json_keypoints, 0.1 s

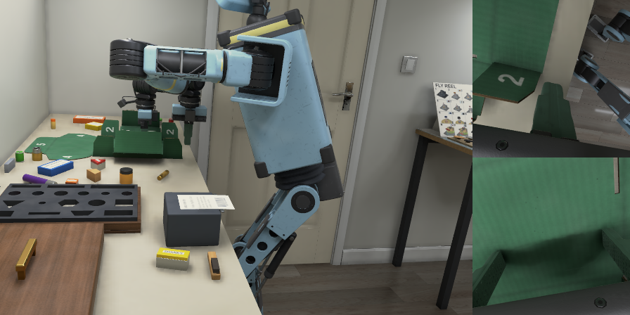R 463 -11 19, -1 0 -100, 36 -93 0, 110. L 276 78 64, 0 0 -100, -93 -36 -1, 0. Base. Camera -108 1436 434, 15 -95 -28, -98 -18 9
{"right": {"points": [464.3, -10.7, 139.3, 440.0, 50.1, 19.5, 486.9, -71.2, 19.0]}, "left": {"points": [275.3, 77.3, 183.9, 266.4, 74.2, 63.9, 285.0, 81.5, 64.0]}, "base": [0.0, 0.0, 0.000]}

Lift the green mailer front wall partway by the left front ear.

{"right": {"points": [464.2, -10.7, 139.7, 439.9, 50.1, 19.9, 486.8, -71.2, 19.4]}, "left": {"points": [276.1, 77.9, 165.9, 267.6, 74.5, 45.8, 286.2, 81.8, 46.0]}, "base": [0.0, -0.1, 0.000]}
